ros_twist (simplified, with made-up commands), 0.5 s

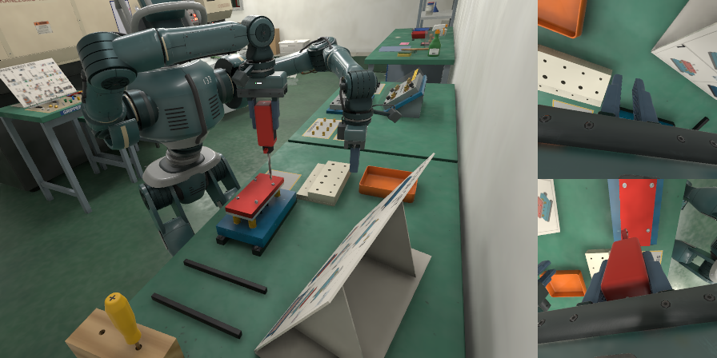R 399 49 288, -1 1 -100, -83 -55 0, 42. L 561 201 162, 0 0 -100, 51 -86 0, 16. Base. Camera 963 -400 565, -67 53 -52, 65 75 -9

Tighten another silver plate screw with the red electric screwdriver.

right_twist: {linear: {x: -0.090, y: -0.036, z: -0.003}, angular: {x: 0.00, y: 0.00, z: 0.00}}
right_gripper: {position: 0.031}
left_twist: {linear: {x: 0.000, y: 0.000, z: 0.000}, angular: {x: 0.00, y: 0.00, z: 0.00}}
left_gripper: {position: 0.016}
cmd_vel: {linear: {x: 0.000, y: 0.000}, angular: {z: 0.000}}
